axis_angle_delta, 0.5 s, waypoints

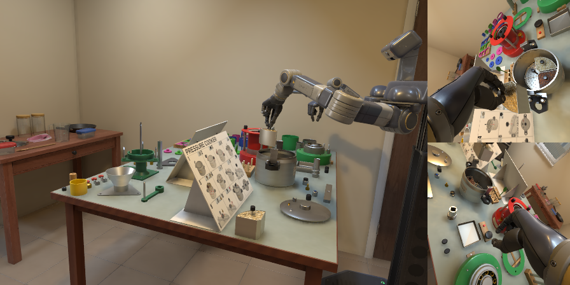R 370 -339 292, 0 0 -100, 79 61 0, 6, tips 15 32 125, 16 61 125, 6 44 74, -10 40 66, -22 39 59. L 560 128 306, 18 11 -98, -48 88 1, 7, tips 15 -34 124, 24 -55 125, 6 -56 126, -10 -43 56, -22 -42 51. Base. Camera 369 1457 493, 32 -92 -21, -94 -33 4

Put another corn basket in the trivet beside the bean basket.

right position: 0.0 -0.1 0.0; rotation: -0.31 0.95 0.11 0.2; gripper: 0.7; thumb: 0.0 0.0 0.0; index: 0.0 0.1 0.0; middle: 0.0 0.0 0.0; ring: 0.0 0.0 0.0; little: 0.1 0.0 -0.1
left position: 0.7 -7.7 -3.9; rotation: -0.09 -0.33 0.94 1.5; gripper: 0.0; thumb: 0.1 -1.4 -0.4; index: -0.2 0.6 -0.2; middle: 0.0 0.8 -0.3; ring: 0.0 0.0 0.0; little: 0.1 0.1 0.1
base: 0.0 0.0 0.0
